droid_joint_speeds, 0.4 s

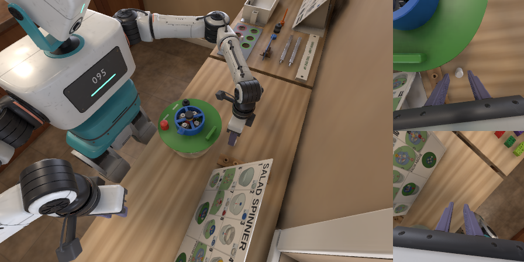R joints 104 61 -81 119 -73 105 -62, 370 -259 209, -1 0 -100, -84 -55 0, 28. L joints 89 33 -92 83 90 -87 -126, 530 178 66, 0 0 -100, -7 100 0, 52. Torso joints 357. Base. Camera 594 -219 745, -26 44 -86, 87 49 -1

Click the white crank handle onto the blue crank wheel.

[-0.03, 0.02, -0.01, 0.02, -0.03, -0.03, -0.01, 0.78, 0.00, 0.00, 0.00, 0.00, 0.00, 0.00, 0.00, 0.60, 0.000, 0.000, 0.000, 0.000]
